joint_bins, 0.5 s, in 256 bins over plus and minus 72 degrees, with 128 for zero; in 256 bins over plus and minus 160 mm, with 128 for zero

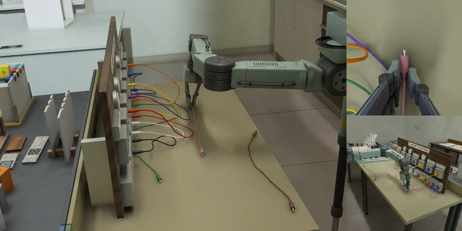R joints -1 95 90 94 -86 -87 -7, 637 -408 28, 15 -7 -99, -99 -7 -14, 11. Torso joints 621. Base. Camera 813 1271 723, -5 -91 -41, -99 9 -7

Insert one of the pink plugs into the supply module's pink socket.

110 139 114 148 114 117 106 0 126 128 128 128
